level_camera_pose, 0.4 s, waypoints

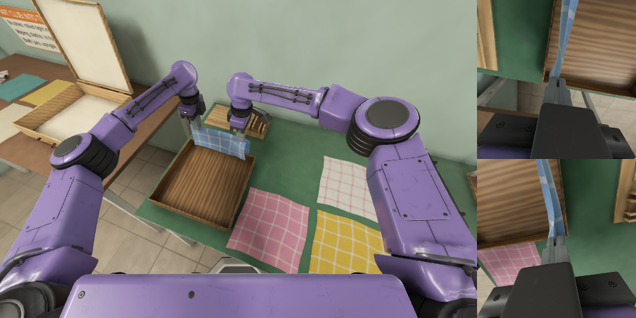R 10 500 450, 0 100 0, 33 0 95, 2. L -166 500 511, -1 100 -1, -32 -1 -95, 2. Base. Head 0 55. Camera 682, 0 82 57, 100 0 0
R502625363500600500533500595002 L459625378499600499468499405002 B500500500 E500500

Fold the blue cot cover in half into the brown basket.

R500633364500600502534499594004 L456633380500600502466501406004
